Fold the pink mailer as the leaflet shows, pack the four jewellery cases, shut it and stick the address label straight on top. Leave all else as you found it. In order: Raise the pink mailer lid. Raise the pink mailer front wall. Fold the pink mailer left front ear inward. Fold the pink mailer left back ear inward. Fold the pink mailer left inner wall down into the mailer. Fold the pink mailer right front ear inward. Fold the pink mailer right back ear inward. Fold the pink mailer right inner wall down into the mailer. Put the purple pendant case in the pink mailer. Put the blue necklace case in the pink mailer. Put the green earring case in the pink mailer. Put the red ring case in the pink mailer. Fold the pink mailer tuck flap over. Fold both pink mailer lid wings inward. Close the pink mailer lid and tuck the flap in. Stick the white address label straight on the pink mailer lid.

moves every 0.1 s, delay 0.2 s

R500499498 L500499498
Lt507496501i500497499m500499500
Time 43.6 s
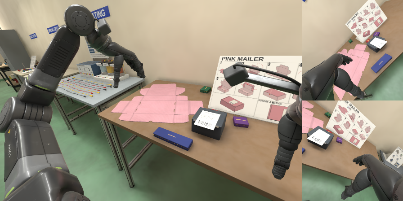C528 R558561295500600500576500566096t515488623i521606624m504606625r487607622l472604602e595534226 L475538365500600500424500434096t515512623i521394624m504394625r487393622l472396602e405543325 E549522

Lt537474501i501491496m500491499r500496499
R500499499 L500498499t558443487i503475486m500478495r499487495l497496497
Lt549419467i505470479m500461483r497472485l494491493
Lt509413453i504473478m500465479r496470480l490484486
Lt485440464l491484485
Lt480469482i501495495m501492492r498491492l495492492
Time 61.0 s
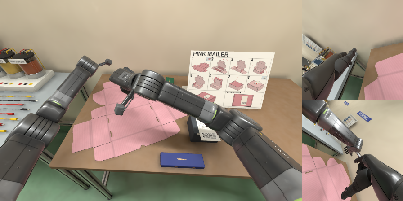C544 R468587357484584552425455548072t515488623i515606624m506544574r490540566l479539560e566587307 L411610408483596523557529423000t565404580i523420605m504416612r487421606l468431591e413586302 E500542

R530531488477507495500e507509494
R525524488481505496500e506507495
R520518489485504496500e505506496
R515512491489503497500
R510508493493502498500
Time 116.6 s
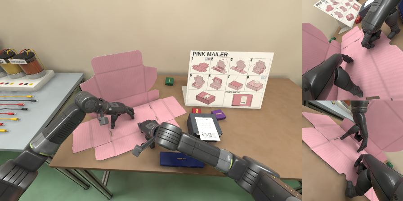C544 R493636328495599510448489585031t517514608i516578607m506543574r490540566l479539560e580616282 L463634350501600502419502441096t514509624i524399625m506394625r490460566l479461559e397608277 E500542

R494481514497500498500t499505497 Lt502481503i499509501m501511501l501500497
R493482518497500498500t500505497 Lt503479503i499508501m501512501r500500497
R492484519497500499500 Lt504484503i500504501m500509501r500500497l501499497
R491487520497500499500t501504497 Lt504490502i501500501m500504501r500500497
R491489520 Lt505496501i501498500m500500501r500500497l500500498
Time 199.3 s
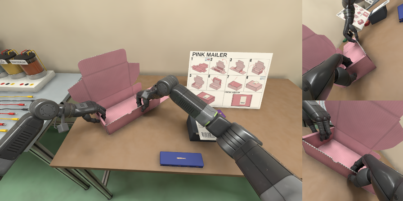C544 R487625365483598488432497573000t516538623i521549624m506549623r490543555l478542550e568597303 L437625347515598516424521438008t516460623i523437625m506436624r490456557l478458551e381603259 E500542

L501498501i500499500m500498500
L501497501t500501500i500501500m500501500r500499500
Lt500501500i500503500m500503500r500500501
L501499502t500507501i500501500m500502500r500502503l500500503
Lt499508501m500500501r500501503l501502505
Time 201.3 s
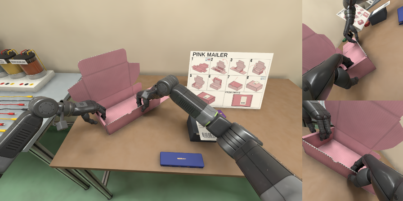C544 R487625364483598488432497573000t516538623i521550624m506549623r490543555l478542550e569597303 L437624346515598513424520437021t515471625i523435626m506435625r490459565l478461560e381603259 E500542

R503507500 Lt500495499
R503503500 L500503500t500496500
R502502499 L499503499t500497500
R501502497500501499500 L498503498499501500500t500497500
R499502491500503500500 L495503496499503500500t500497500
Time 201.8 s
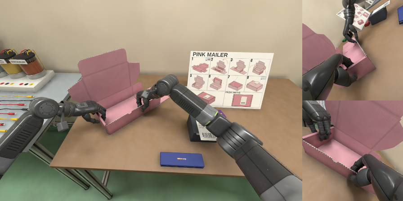C544 R487625364484598487432498573000t516538623i521550624m506549624r490543555l478542550e569597302 L437625346515598513424520438011t515463624i524437625m507436625r490460566l478461560e381603258 E500542

R496502484500505500500 L490503493499505500500t500497500
R492502477500507500500 L486503490499507500500t500497500
R489502471500509499500 L482503488499509500500t500500499
R487502467499511499500e501511493 L480503486499510500500t501487495i499508498m499507498r500500499l501500499
R485502464499512500500 L478503485499512500500t503474487i498515495m499514494r500500497l501500497
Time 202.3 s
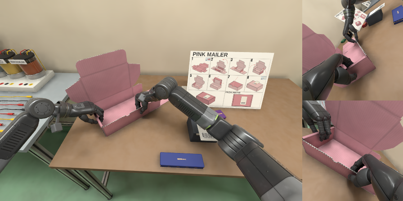C544 R485625360483598488435498576000t516538623i521550624m506549624r490543555l478542550e569599300 L435625344515598513421520442009t515460624i524436626m507436625r490460566l478461560e379601256 E500542

R484502463500512500500 L478503485499512500500t505466480i497520492m499518491
R484502464500512500500 L480502486499512500500t505467481m499516492r500500497l501500497
R485502467499511500500 L482502488499510500500r500500497
R487502472499510500500 L485502490499509500500l501500498
R490502478499507499500 L489502492499507500500r500500497l500500498
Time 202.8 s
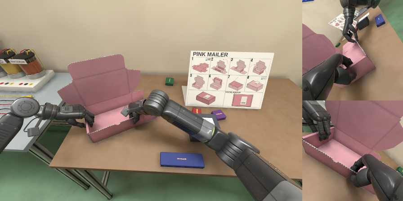C544 R477625342481598492452497588000t516538623i521550624m506549624r490543555l478542550e568605297 L425625337518598509411520459003t516457623i524438625m507438624r490459563l479460557e376598253 E500542

R493502484500505499500 L492502494499505500500
R497502490 L496504496r500499497l500500498
L498506497
R501502498499501500500 L500509498t505469482m499517492r500499497l500499498
L500511498
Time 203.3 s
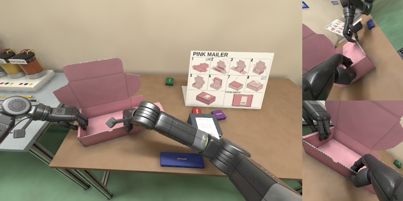C544 R473625333481598495462498592000t516538623i521550624m506549624r490543555l478542550e563609295 L420625334519598507407520468003t515456623i524438625m506438624r490459560l479460554e375596252 E500542

Ri498485492m498484490 L500512498
L499513498498500501500
Lt505468481i497518493m500516492r500500498l500499499
hold
hold
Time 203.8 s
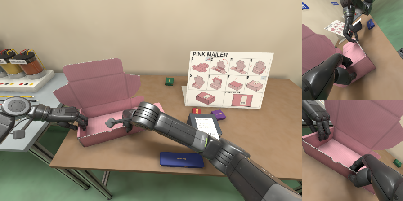C544 R472625333480598495463498593000t517538623i525550624m507549624r490543555l478542550e562609295 L419625334519598508407520469003t515457623i524439625m505438624r490457558l478459552e374597252 E500542

R499501499t501518493i496492496m498491495
R499500499t499500500i499500500m500499500
Rt500499500i500501500m501501500
R500498499t500499500i501501500m502501500
R500493499t501499499i501502499m501502499
R500486500t500498500i501502500m500502500
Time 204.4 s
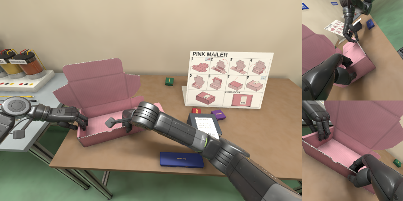C544 R472625333481598494463498593000t516536624i525551625m506550625r490543555l478542550e562609295 L419625334519598508407520469003t515456623i525439625m505438624r490456558l478459551e374597252 E500542

R500480500500499500500t499492500i500511500m500512500r500498504l501498503
R503477502t499487501i499517500m499518500r500499503l500499503 L501512499
R512475508500496499500t499483501i498519501m499520501r500498507l501498505
R522475514500493497500t499486501i499515501m499515501r500499504l500499503
R534480520501489495500t499493500i499508500l501498503
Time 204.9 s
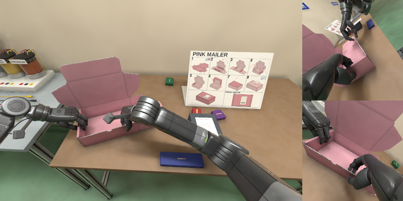C544 R473618333481598494462498593019t516529624i526563625m507563625r490541558l478541553e561606297 L419625334519598508407520469003t515456623i525439625m505438624r490456558l478459551e374597252 E500542

R542487522501487494500r500500502l501499503e535481506
R544497518502485494500i499501500
R539504511503485494500r500500502
R525506505502489496500r500500502l500500501
Rl500500501
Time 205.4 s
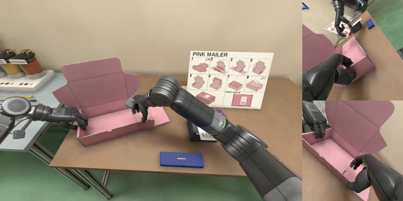C544 R487610340488599493448500585046t515516624i524577625m506577625r490540563l479539558e574598301 L419625334519598508407520469003t515457623i525439625m505438624r490456558l478459551e374597252 E500542

R501501501
Rr500500501
hold
hold
hold
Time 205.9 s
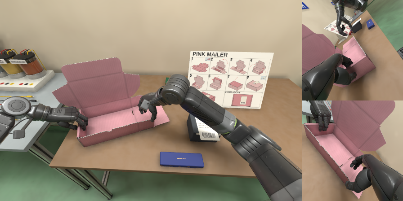C544 R495611342494600495438500578046t515516624i524578625m506578625r490540566l479539559e579597299 L419625334518598508407520469003t515457623i525439625m505438624r490456558l478459551e374597252 E500542

R500501503
hold
hold
hold
R500512502
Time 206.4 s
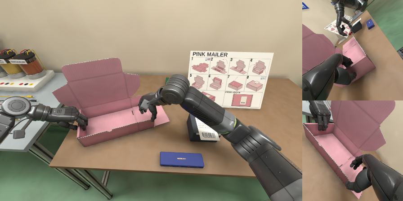C544 R495612342494600495438500578046t515516624i524578625m506578625r490540566l479539559e579597299 L419625334518598508407520469003t515457623i525439625m505438624r490456558l478459551e374597252 E500542

R499524503
R499532504
R498529506
R495519518501502500500
R489508530501504500500
R483499533502505501500
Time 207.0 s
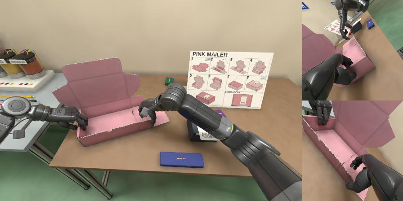C544 R495622344494600494438501578046t515516624i524578625m506578625r490540566l479539559e579602296 L419625334518598508407520469003t515457623i525439625m505438624r490456558l478459551e374597252 E500542

R479498527503505502500
R474497518504504503500
R471498511503503502500
R471499504
R472499500t500503500
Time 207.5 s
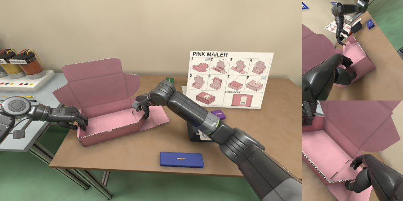C544 R486623356491600498444497583048t515514624i524578625m506578625r490540566l479539559e569601300 L419625334518598508407520469003t515457623i525439625m505438624r490456558l478459551e374597252 E500542

R474500495500500500500
R475500490499500499500t501503500
R479502484497500498500
R482502481496501498500t502502500
R488502480t502501500e493501499
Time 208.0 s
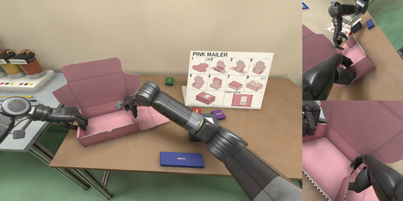C544 R474623356491600499445496583047t514516624i524578625m506578625r490540566l479539559e558600302 L419625334519598508407520469003t515457623i525439625m505438624r490456558l478459551e374597252 E500542

R492501480
R498500487
R500497494t502499500
R501485499
R502472502t501498500
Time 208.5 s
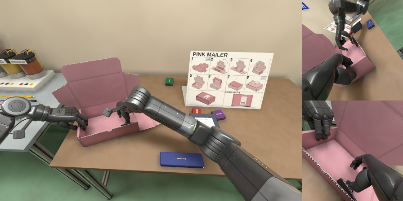C544 R467624346493600496445500584045t515518624i524578625m506578625r490540566l479539559e554601301 L419625334519598508407520469003t515457623i525439625m505438624r490456558l478459551e374597252 E500542

R509467506501499501500
R520471512502499503500t500498500
R536484520504500506500t500498500
R548496526505500508500t499499500
R554505529505500509500
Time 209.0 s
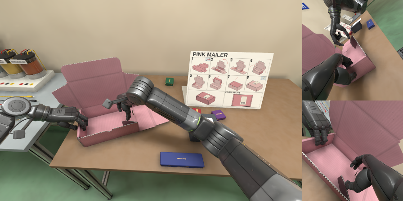C544 R471613347491600497445498583046t516516624i524578625m506578625r490540566l479539559e557597304 L419625334519598508407520469003t515456623i525439625m505438624r490456558l478459551e375597252 E500542

R554507530505499509500t499500500
R551511531505499509500
R548516532505500508500
R544524534505500508500
R537528534505500507500
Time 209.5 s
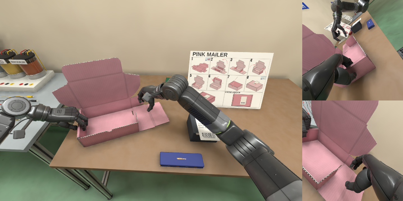C544 R494613361477597506445482582047t515516624i524578625m506578625r490540566l479539559e578601297 L419625334518598508407520469003t515457623i525439625m505438624r490456558l478459551e374597252 E500542

R524521523
R509509510
hold
R499500500500500500500
R499500500
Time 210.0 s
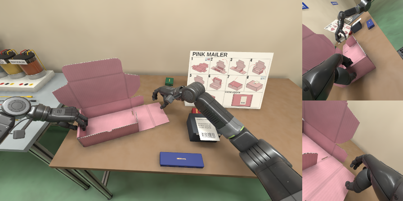C544 R509623373468594511447473580047t515516624i524578625m506578625r490540566l479539559e586604291 L419625334518598508407520469003t515457623i525439625m505438624r490456558l478459551e374597252 E500542

hold
hold
hold
R499500501
R498500501
hold
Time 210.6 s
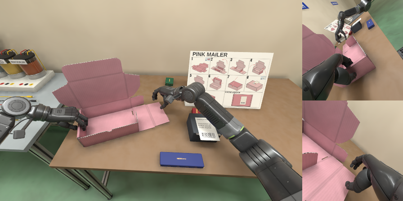C544 R509623373468594512447472580047t515516624i524578625m506578625r490540566l479539559e586604291 L419625334518598508407520469003t515457623i525439625m505438624r490456558l478459551e374597252 E500542

hold
hold
R493503513499499502500
R485506526499498505500
R480508534498498506500
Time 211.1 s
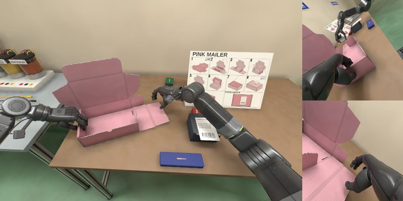C544 R508623373468594512447473580047t515516624i524578625m506578625r490540566l479539559e585604291 L419625334518598508407520469003t515457623i525439625m505438624r490456558l478459551e374597252 E500542

R479508533499499506500
R477507524499499505500
R474507514
R474506501500499502500
R477504489501500500500
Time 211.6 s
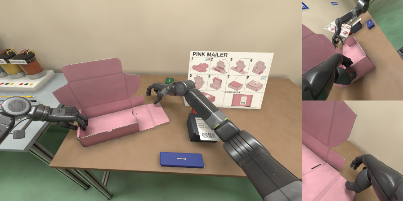C544 R499626386460591508447470580047t515516624i524578625m506578625r490540566l479539559e572602298 L419625334518598508407520469003t515457623i525439625m505438624r490456558l478459551e374597252 E500542

R491502477501502497500e511509491
R503498469502503493500
R508496466503503491500
R502496466503502491500
R495496469501502492500
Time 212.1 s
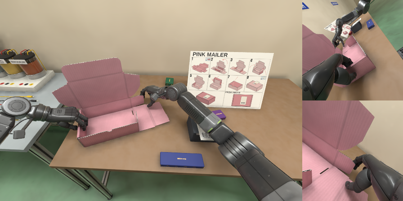C544 R492628381461592509448470580047t515516624i524578625m506578625r490540566l479539559e572604297 L419625334519598508407520469003t515457623i525439625m505438624r490456558l478459551e374597252 E500542

R490496470499501492500
R485496474498501493500
R480497477498501493500
R477498483499501495500
R475498487500500497500
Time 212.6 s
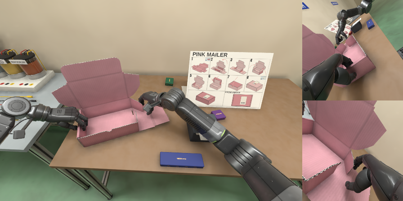C544 R490626364477596513447476581047t515516624i523578625m506578625r490540566l479539559e575608293 L419625334518598508407520469003t515457623i525439625m505438624r490456558l478459551e374597252 E500542

R474500492500500498500
R473500496499500498500i501501500
R471500502498499498500
R471499507498499499500
R475500512
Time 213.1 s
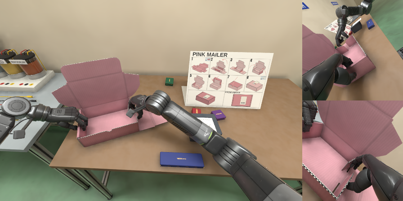C544 R478625358483598512447480582047t515516624i523577625m506578625r490540566l479539559e565608295 L419625334519598508407520469003t515457623i525439625m505438624r490456558l478459551e374597252 E500542

R482501514
R490500511
R496497505i499500500
R501488497m501502500
R504477491m501503500
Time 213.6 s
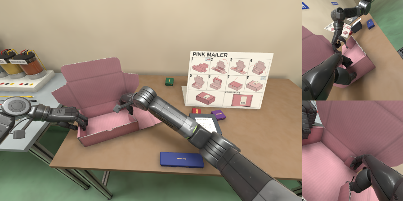C544 R468625362483598510446482582046t515516624i524578625m506576625r490540566l479539559e554605299 L419625334519598508407520469003t516456623i525438625m505438624r490456557l478459551e374597252 E500542

R505467489
R505464491m500502500e503486510
R503475495m499500500
Rm500499500
Rm500499500
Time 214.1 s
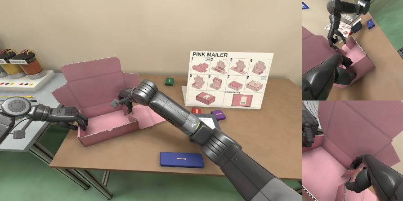C544 R468616359483598511446482582047t515516624i523578625m507578625r490540566l479539559e555602301 L419625334519598508407520469003t516456623i525438625m505438624r490456557l478459551e374597252 E500542

hold
hold
hold
hold
R501499501
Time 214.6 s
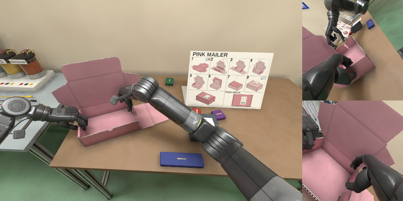C544 R469611358483598510446482582047t515516624i523578625m506578625r490540566l479539559e555600302 L419625334519598508407520469003t516456623i525438625m505438624r490456557l478459551e374597252 E500542

R502499501
hold
hold
hold
R519500504501493501500
